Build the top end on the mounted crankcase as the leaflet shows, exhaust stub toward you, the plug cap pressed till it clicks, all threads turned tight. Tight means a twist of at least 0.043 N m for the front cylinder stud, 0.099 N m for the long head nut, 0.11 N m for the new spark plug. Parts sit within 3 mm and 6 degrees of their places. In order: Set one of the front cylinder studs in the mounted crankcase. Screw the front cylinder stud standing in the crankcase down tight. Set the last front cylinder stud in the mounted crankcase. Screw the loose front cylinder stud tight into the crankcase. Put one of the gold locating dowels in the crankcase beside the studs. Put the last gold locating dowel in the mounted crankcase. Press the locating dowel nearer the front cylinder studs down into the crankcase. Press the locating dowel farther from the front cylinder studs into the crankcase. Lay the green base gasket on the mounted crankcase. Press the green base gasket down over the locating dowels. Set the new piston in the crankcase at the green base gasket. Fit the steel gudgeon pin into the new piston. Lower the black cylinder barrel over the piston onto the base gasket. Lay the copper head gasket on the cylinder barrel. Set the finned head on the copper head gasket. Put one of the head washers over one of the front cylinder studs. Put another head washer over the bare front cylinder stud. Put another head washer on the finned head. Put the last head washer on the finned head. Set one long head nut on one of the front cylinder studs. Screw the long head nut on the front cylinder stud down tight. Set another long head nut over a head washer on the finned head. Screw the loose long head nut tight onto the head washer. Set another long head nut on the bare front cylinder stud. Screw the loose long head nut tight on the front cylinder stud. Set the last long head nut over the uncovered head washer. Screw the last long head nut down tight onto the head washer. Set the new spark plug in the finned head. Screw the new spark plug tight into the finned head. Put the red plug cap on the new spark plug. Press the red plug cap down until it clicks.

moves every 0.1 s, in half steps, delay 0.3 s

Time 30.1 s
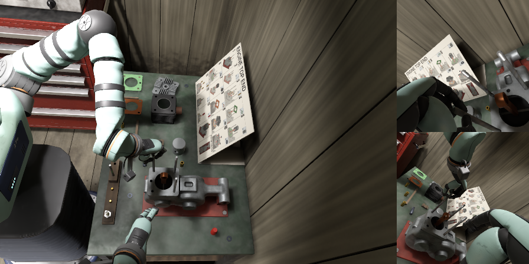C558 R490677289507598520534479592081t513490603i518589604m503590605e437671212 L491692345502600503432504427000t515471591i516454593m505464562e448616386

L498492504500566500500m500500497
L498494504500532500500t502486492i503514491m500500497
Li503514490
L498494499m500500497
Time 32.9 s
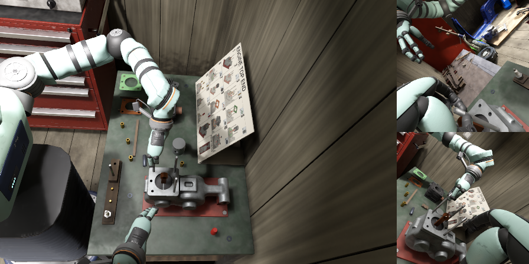C558 R490676290507598520534479592081t513490603i518589604m503590605e436671212 L492692345501600498483502598001t516470591i515451593m505462552e454655433

L496496500498384499500t499500500i500499500m500502506
L496496500498382499500t499497500i500502500m500500507
L496496500501382498500t500494500i501505500
L497496501503382499500t500495500i501505500
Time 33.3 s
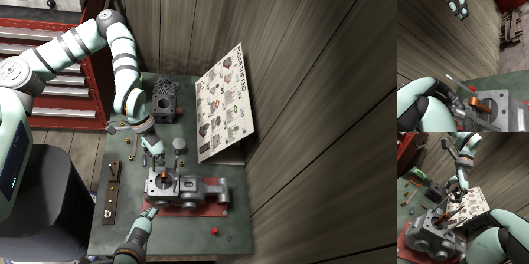C558 R490676290507598520534479592081t513490603i518589604m503590605e436671212 L492692345503600498413503549006t515474591i515447592m505464557e452640428

L496496500504382502500i501505500
L495496502504382502500t500502500i500505500e478434355
L495498502504382500500i500505499e456438344
L496496500503388499500t501497497i501504497m500500499e447456342
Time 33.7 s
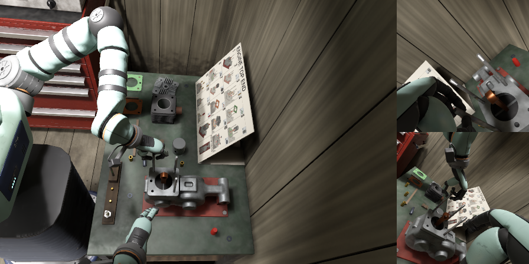C558 R490677290507598520534479592081t513490603i518589604m503590605e437671212 L492692345503600500407503463000t514470591i516451592m506464562e453623402

L496494498501460498500t502489494i502507494m500500498e464474423
L498494499500554500500t503484491i503511492m500500497
L498496506499604502500i502513491
L498496504500618500500i502514491m500500497
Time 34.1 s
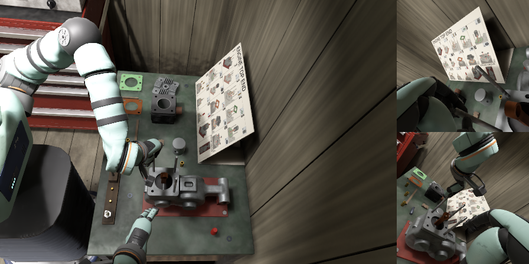C558 R490677289507598520534479592081t513490603i518589604m503590605e437671212 L491692345502600504461505408000t514471590i516454592m506464562e443613377

L499496502500618500500t501486492m500500497
L500496500499618502500
L500496500500618500500i503514490m500500497
L500496500498618499500
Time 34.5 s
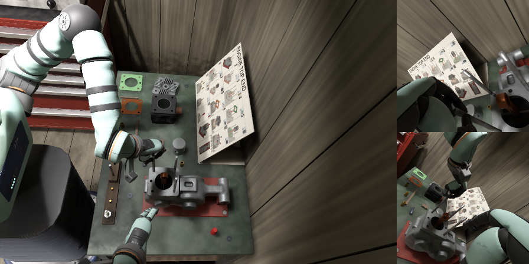C558 R490676290507598520534479592081t513490603i518589604m503590605e437671212 L492692345504600502408504460000t516469590i516454592m506463559e447615402

L498496499498616499500
L498496499500612500500m500500498e508594571
L500496500500612500500
L500496500497612501500
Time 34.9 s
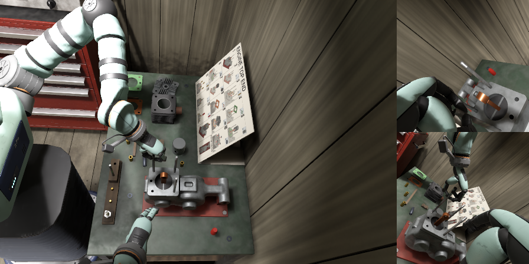C558 R490676290507598520534479592081t513490603i518589604m503590605e436671212 L492692345503600499411503546000t515469590i516454592m506463556e448632427

L498496499497612501500m500499498
L498496499497616501500
L498496499499618502500
L496496498499616502500t500487492e554558406
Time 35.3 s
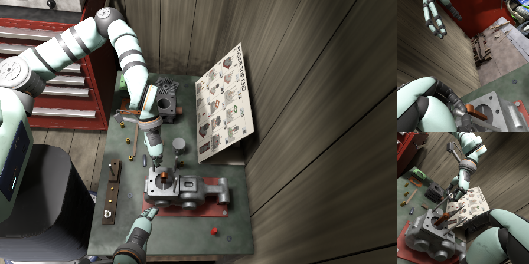C558 R490676290507598520534479592081t513490603i518589604m503590605e436671211 L492692344501600497476503597000t516469590i516454592m506463554e453650432

L496496498499556502500t500493497i502507496e530552445
L498496499500462500500t500501500i500501500
L499496502502402501500i500499500
L498496504500384500500t500502500i499498500
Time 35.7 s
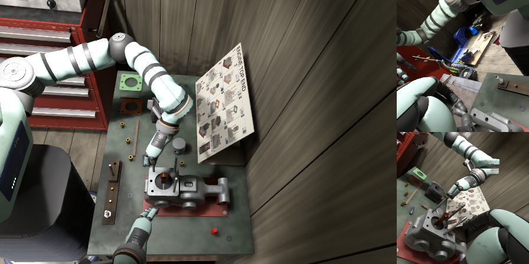C558 R490677289507598520534479592081t513490603i518589604m503590605e437671212 L492692344498600496554504584000t516469590i516454592m506462553e462662419

L498498504500382500500t500502500i499497500
L497498503498384499500t500504499i499496499
L497498501498384499500t500503499i499496499
L497496501497384501500t500501500i500496500m500501502
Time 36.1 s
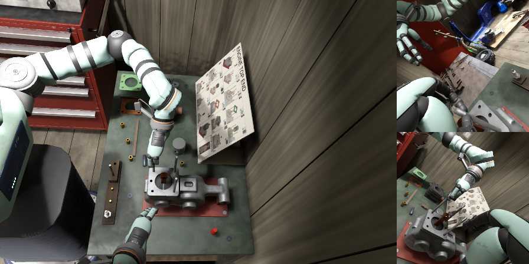C558 R490676290507598520534479592081t513490603i518589604m503590605e436671212 L492692344501600497487503599001t516471591i516452593m506462553e454656433

L497496501498382499500i500498500m500501506
L497496501501382498500t499500501i500501500m500500508
L497496501503382499500t499495500i500505499m500500508
L497496501502382501500i500505500
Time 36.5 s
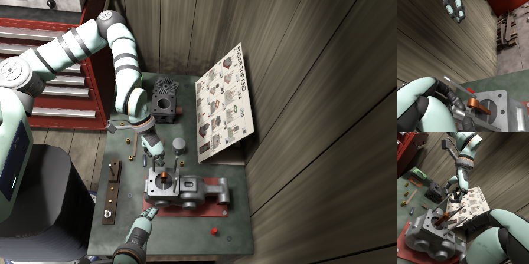C558 R490676290507598520534479592081t513490603i518589604m503590605e437671212 L492692345502600498415503553006t515474590i515448592m506463554e452641428

L497496501503412499500i501505500
L497494503503460497500t500502500i500505500
Li501505500
Lt501498498i501503498
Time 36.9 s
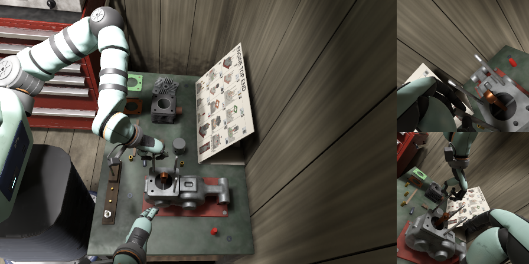C558 R490677289507598520534479592081t513490603i518589604m503590605e437671212 L492692345503600500405503470000t514470591i515451592m506463562e453625407

Lt501491496i502507495m500500497
L496498500502470501500t501493497i501505496
L496498500502422501500t501493497i501506496
L494498499502392501500i500506497m500500497e465448365
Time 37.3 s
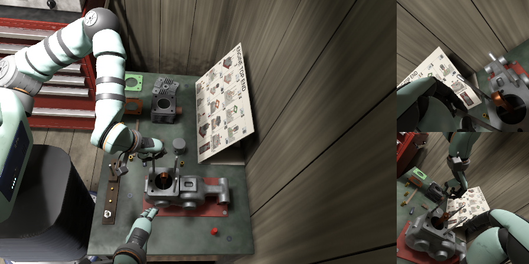C558 R490677290507598520534479592081t513490603i518589604m503590605e437671212 L492692345504600501408504461000t515471590i516455592m506463563e453624405

L494498499500384500500t501492497i501508496e449454347
L497494501499444497500t501491496i501509495m500500497e459470408
L499494502499540497500t501489495i501511494m500500497
L500496504500600500500t502489494i501513491
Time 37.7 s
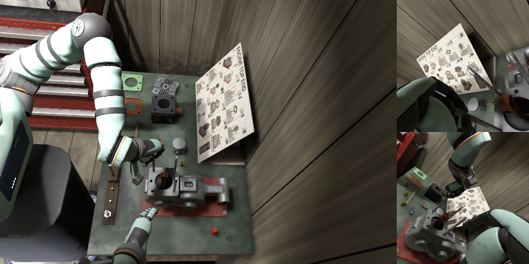C558 R490677289507598520534479592081t513490603i518589604m503590605e437671212 L491692345501600504446504416000t515470589i516454591m506463559e446614379

L500498504500616500500t502487493i501514490m500500498
L501498503500618500500t502486492m500500498
L499498502499620502500m500500498
L499498502497618501500
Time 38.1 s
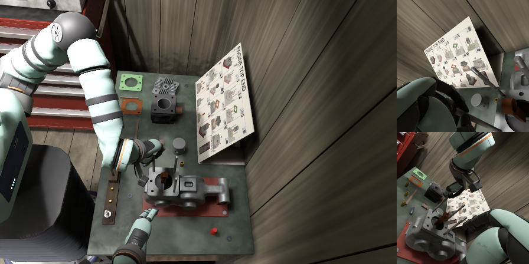C558 R490676290507598520534479592081t513490603i518589604m503590605e437671212 L492692345503600503423504437000t515469590i517454592m506463556e445613392

L499498502498618499500
L500498500498616499500m500499499
L500498500498612499500
L500496500498610499500e514596554
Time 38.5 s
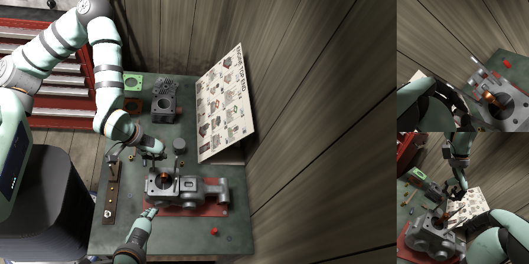C558 R490676290507598520534479592081t513490603i518589604m503590605e436671212 L492692345503600500402503520000t515469590i516454592m506463554e448627422

L500498500498610499500
L500498500498612499500
L498496499498616499500
L498496499497618501500
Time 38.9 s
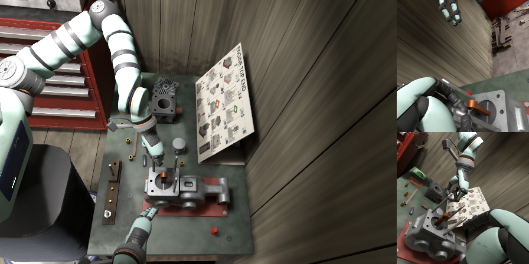C558 R490677290507598520534479592081t513490603i518589604m503590605e437671212 L492692344501600498450503587000t515469590i516454592m506462553e451645433

L496496498497618501500e553558412
L498496499497582501500t501491496i501509494e538554427
L500498500500492500500t500499499i500502499
L498498504500416500500t500501500i500499500
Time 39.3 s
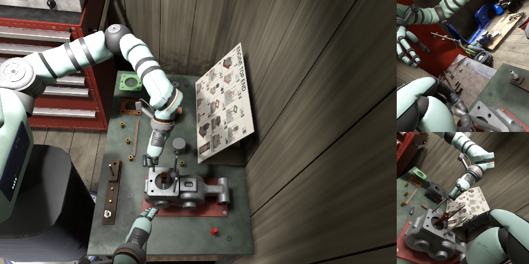C558 R490676290507598520534479592081t513490603i518589604m503590605e437671212 L492692344499600497534503594000t515469590i516454592m506462553e461659422

L498496506500388500500t500502500i498498500
L498498506500384500500t500502500i499497500
L498498504499382497500t500503500i499497500
L499496502499384497500t500503500i499496500
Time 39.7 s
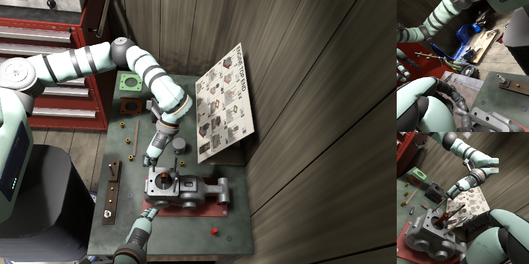C558 R490676290507598520534479592081t513490603i518589604m503590605e436671212 L492692344499600497516503599000t515470590i517453593m506462553e457660429

L497496501498384499500t500502500i499496500
L497496501498382499500i499497499m500501504
L497496501500382500500m500502506
L497496501500382500500t500495500i500506499m500501509
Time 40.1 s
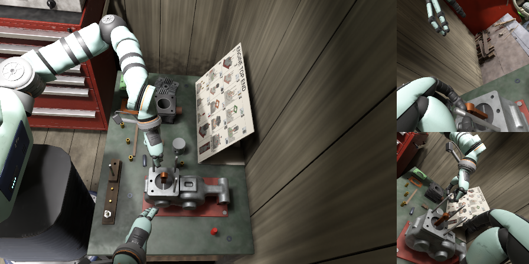C558 R490676290507598520534479592081t513490603i518589604m503590605e437671212 L492692345502600498434503575005t515473590i516449593m506462553e451645432

L497496501501382498500t500494500i501505500
L497496503503382499500t500495500i501505500
L495496502504382500500t500502500i501505500
L496496500504382500500i500505500e471440350
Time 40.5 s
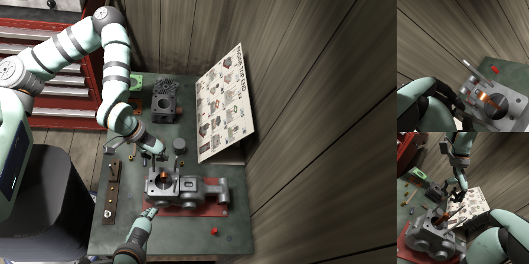C558 R490676290507598520534479592081t513490603i518589604m503590605e437671212 L492692345503600499400503496002t515472590i515450592m506464560e453629413

L495498502504382502500t500497498i500504498e456452344
L496496500502418501500t501490495i501507495m500500498e453466377
L498494499501508498500t502484491i503511491m500500497
L499494502500586500500
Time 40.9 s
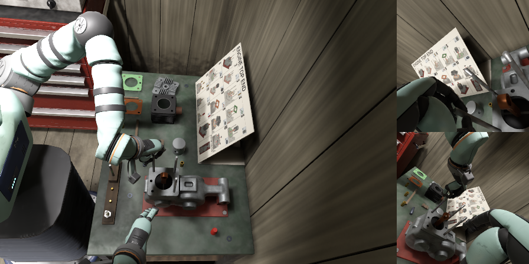C558 R490676289507598520534479592081t513490603i518589604m503590605e437670212 L492692345502600503440504420001t515472591i516455592m506463562e447615382

L498494504499614502500t503485492i503514490m500500497
L501494503498618499500
L500494500498618499500m500500497
L500494500500618500500
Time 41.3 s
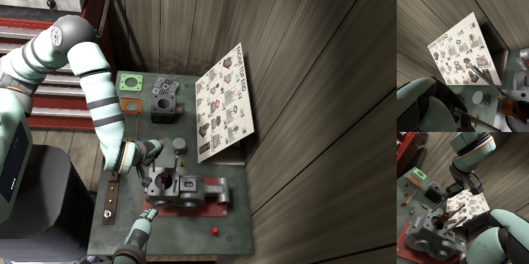C558 R490676289507598520534479592081t513490603i518589604m503590605e437671212 L492692345503600503427504432000t515470590i516454592m506463560e446613391

L500496500500618500500
L500496500500616500500m500500497
L500496500498612499500
L501496498498608499500e510588557
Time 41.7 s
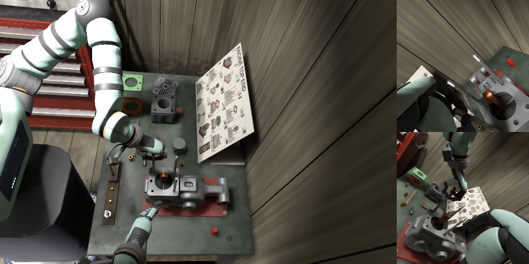C558 R490676290507598520534479592081t513490603i518589604m503590605e436671212 L492692345503600500401503515000t515469590i516454592m506463557e449626420

L501496498498608499500i503515489m500499498e523598532
L500496500499610502500
L499496497499614502500
L499496497497618501500
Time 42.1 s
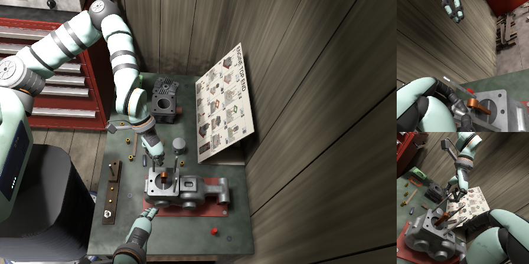C558 R490676290507598520534479592081t513490603i518589604m503590605e436670212 L492692345503600498445503583000t515469590i516454592m506463554e450644433

L496494498497616503500
L496494498499604502500t501488493i503512491e547552411
L498494499499526502500t500495498i501505497
L499496502499438502500t500501500i500499500e484516543
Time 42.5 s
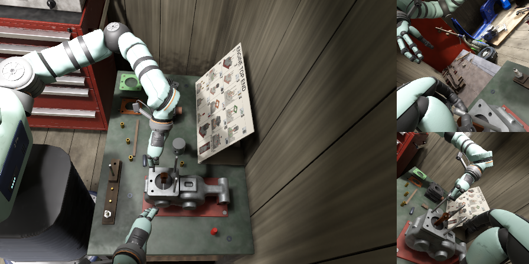C558 R490676290507598520534479592081t513490603i518589604m503590605e436670212 L492692344499600497527503596000t515469591i516454592m506462553e460657423

L498496506500394500500
L498496506500384500500t500502500i500498500
L499496502498382499500t500503500i500498500
L497496501497388501500t500505499i500496499
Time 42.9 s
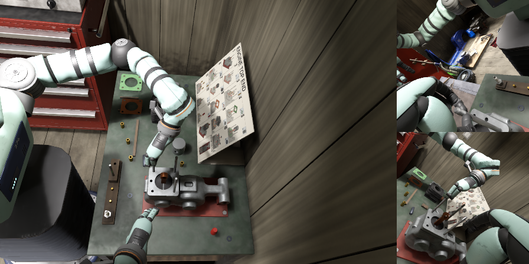C558 R490676290507598520534479592081t513490603i518589604m503590605e436671212 L492692344499600497525503597000t515470591i516453592m506462553e458661428

L496496500496428500500t500503500
L497496501498472499500t500501500i500496500m500501504
Lm500500505
Li499499500
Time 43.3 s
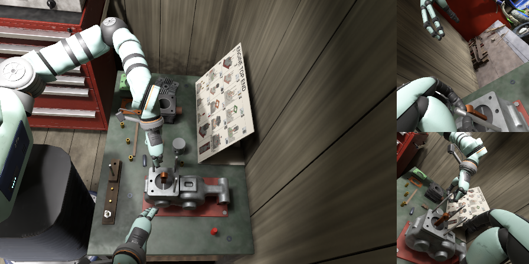C558 R490676290507598520534479592081t513490603i518589604m503590605e437671212 L492692344502600497446504584005t515473590i515450592m506462553e452650434

Lm499500505
hold
Lm500501504
Lm500500502
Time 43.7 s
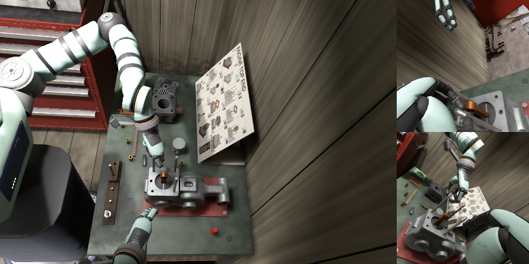C558 R490677290507598520534479592081t513490603i518589604m503590605e437671212 L492692345502600497441504580006t515474591i515447592m506462558e451649434

hold
Lm500500501
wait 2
L495498502500452500500
L495498502500402500500
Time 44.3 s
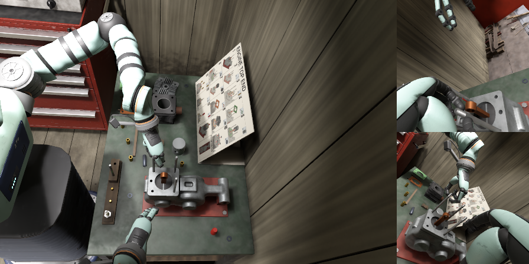C558 R490676290507598520534479592081t513490603i518589604m503590605e437671212 L492692345502600497441504581006t515474591i515447592m505463562e451649434

L494496499500384500500
L496496500501382498500t499498500i500503500
L497494501501382498500t500496500i501505500
L497494501503380499500i501506500
